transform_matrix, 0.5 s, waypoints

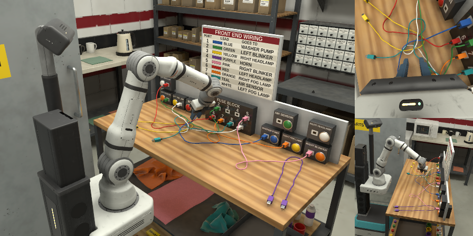R 560 36 105, 12 53 -84, 98 -22 0, 29. Base. Camera -522 -926 748, 64 65 -41, 71 -70 0
matrix: 0.183 0.976 0.121 0.560 0.816 -0.220 0.534 0.036 0.548 0.001 -0.836 0.105; gripper: 0.029
base: 0.000 0.000 0.000

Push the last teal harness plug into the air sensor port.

matrix: -0.306 0.931 -0.198 0.500 0.782 0.365 0.506 0.068 0.543 0.000 -0.839 0.105
